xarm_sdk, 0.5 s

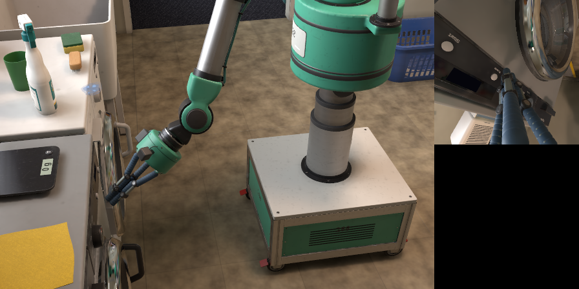R 777 536 752, 76 21 -62, -63 -1 -78, 2. Camera 654 1546 1637, -11 -80 -59, -99 15 -2
arm.set_servo_cartesian([776.8, 535.7, 751.6, -128.6, 7.1, -80.2])
arm.set_gripper_position(13)

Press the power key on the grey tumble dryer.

arm.set_servo_cartesian([787.9, 528.9, 756.1, -128.7, 7.1, -80.2])
arm.set_gripper_position(0)
